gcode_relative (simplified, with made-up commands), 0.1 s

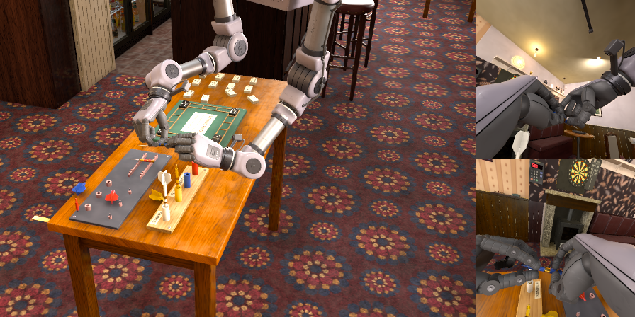R 430 -20 189, 15 46 -88, 98 2 18, 0, tips 15 37 108, 22 54 110, 5 44 69, -11 41 62, -27 38 56. L 407 18 206, 43 -88 -19, -59 -12 -79, 0, tips 16 -39 125, 21 -54 126, 5 -55 127, -11 -41 66, -27 -38 59. Base. Camera 1218 1005 940, -63 -58 -52, -69 73 2

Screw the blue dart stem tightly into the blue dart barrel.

T1 M100 (thumb) 0.0 1.0 0.0
T1 M100 (index) 0.0 -1.0 0.0
T1 M100 (little) 0.2 1.1 -1.0
T2 G91 G1 X0.0 Y0.0 Z0.0 A0.1 B-0.5 C-0.2 S0.0
T2 M100 (thumb) 0.0 -4.6 -1.3
T2 M100 (index) 0.1 1.6 -1.3
T2 M100 (middle) 0.0 2.4 -1.3
T2 M100 (ring) 0.1 0.1 -1.4
